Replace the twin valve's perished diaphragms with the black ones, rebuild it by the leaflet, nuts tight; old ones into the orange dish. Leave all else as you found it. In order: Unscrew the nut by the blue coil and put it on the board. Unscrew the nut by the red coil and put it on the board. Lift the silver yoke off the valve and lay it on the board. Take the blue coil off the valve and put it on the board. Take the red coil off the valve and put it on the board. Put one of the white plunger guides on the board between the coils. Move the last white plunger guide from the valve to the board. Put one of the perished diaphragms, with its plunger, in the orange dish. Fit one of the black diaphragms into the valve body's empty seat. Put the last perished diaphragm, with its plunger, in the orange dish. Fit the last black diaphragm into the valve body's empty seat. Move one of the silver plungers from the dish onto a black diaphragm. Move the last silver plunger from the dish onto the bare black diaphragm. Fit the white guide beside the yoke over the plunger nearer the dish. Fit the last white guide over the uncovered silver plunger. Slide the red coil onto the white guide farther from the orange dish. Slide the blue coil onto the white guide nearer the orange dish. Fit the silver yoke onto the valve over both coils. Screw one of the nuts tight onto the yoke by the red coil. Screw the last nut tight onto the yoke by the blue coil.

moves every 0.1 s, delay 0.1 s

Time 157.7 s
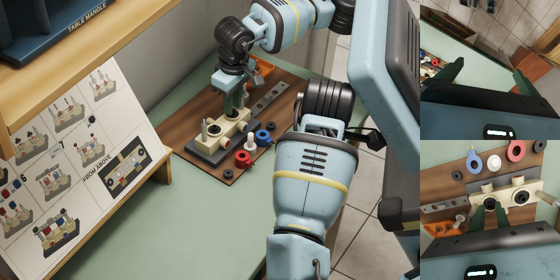C545 R513752532500600500437500422024e582704566 L544703418500600499474499403110e530681350

R500473501
R500472500
R500475503500500500495
R503481516
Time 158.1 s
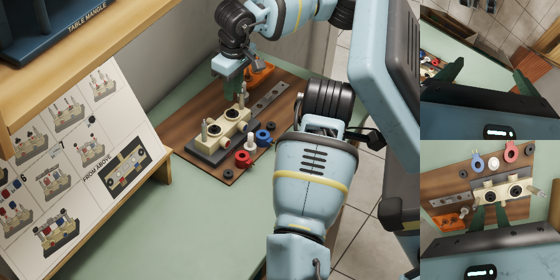C545 R513740533500600500437500422024e582699564 L544703418500600499474499403110e530681350

R507487530
R510492543e519497513
R512496550
R512499554
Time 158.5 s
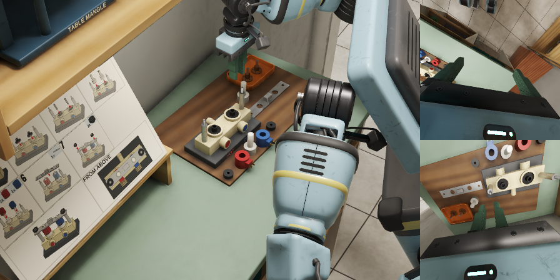C545 R517735547500600500437500422019e587697568 L544703418500600499474499403110e530681350

R512505554
R512510553
R511517550501501500500
R510526545
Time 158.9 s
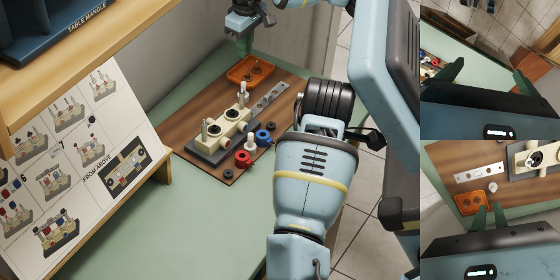C545 R523738570500600500437500422019e596700574 L544703418500600499474499403110e530681350

R509533537e512512508
R505535524e509512506
R502533511500500500500e505510503
R501529503
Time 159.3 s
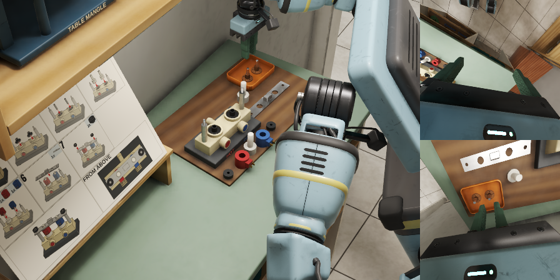C545 R526752584500600500437500423019e601706577 L544703418500600499474499403110e530681350

R500522501
R499514500
R500509500
R500504500
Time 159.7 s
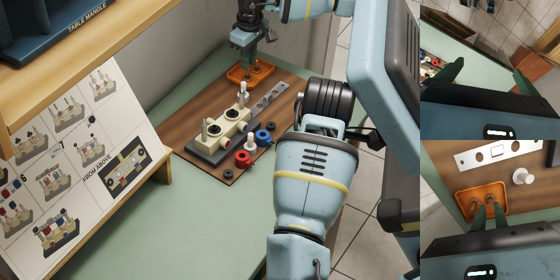C545 R526761584501600500437500423019e602709578 L544703418500600499474499403110e530682351

hold
hold
R500501499
R500502499
R500506499
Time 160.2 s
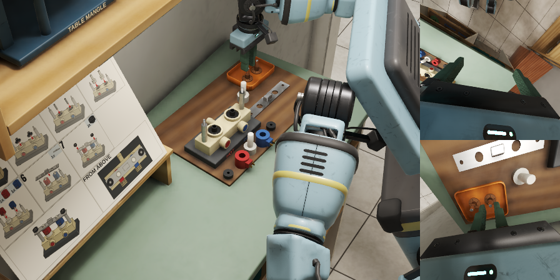C545 R526762584500600500437500423019e602710578 L544703418500600499474499403110e530682351

R500509499
R500508500
R500505500
R500503500
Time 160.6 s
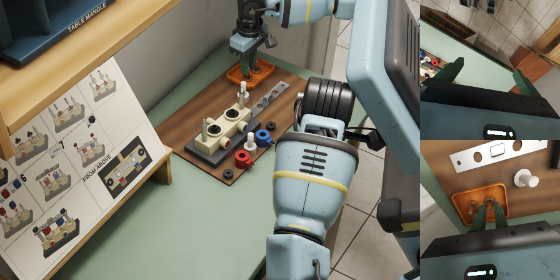C545 R526764584501600500437500423019e602711578 L544703418500600499474499403110e530682351

hold
hold
R500500500500500500488
hold
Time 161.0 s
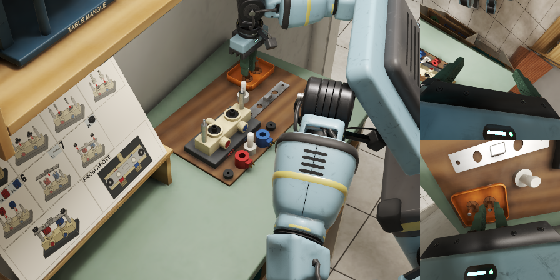C545 R526765584500600500437500423018e602711578 L544703418500600499474499403110e530682351

hold
hold
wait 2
R500498500
R500495500
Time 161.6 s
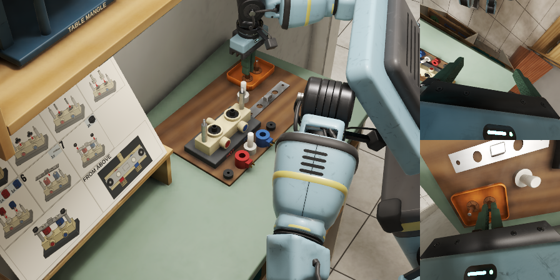C545 R526765584500600500437500423007e602711578 L544703418500600499474499403110e530682351

R500490500
R499485499
R497477491
R493471481
